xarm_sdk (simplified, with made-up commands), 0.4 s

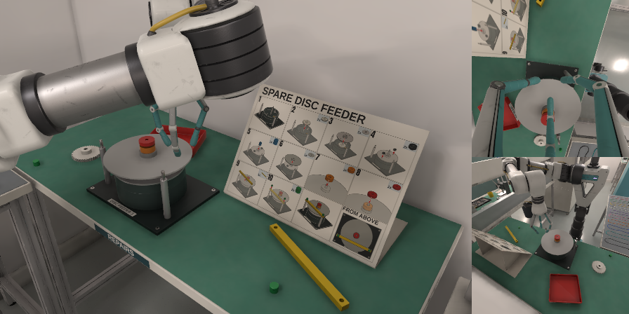R 488 -170 179, 0 -1 -100, -93 38 0, 51, tips 0 -32 200, 28 16 199, -28 16 199. Base. Camera -64 -774 627, 67 54 -51, 62 -78 0
arm.set_servo_cartesian([488.1, -169.7, 179.2, -179.9, -0.4, -112.1])
arm.set_gripper_position(249)
arm.move_thumb(0.0, -32.0, 199.7)
arm.move_index(27.9, 15.8, 199.4)
arm.move_middle(-27.8, 16.0, 199.4)
base.move(0.0, 0.0, 0.0)

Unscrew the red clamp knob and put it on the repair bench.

arm.set_servo_cartesian([481.0, -72.5, 194.8, -180.1, -0.3, -166.1])
arm.set_gripper_position(248)
arm.move_thumb(0.0, -31.9, 199.6)
arm.move_index(28.0, 15.9, 199.3)
arm.move_middle(-27.9, 16.1, 199.3)
base.move(-0.2, 0.0, 0.0)
